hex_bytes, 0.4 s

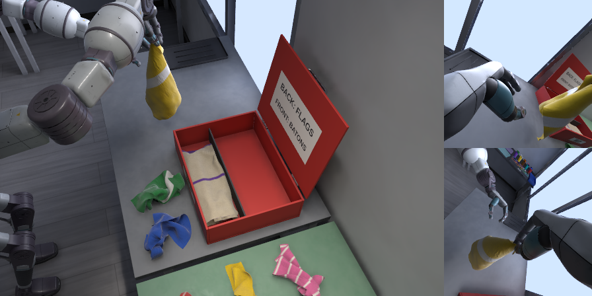R -240 847 1169, 23 97 -5, -13 8 99, 0, tips 19 55 151, 28 67 155, 6 63 152. L -336 1071 1349, 53 34 -78, -83 0 -56, 45, tips 21 -25 153, 30 -91 155, 6 -90 154. Base. Camera 1254, 0 78 63, 100 0 0

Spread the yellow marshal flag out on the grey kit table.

80380180D8AC7B6854FFF8008008008008008008008008008008008008008008009E7800800800800800800800800800800800800
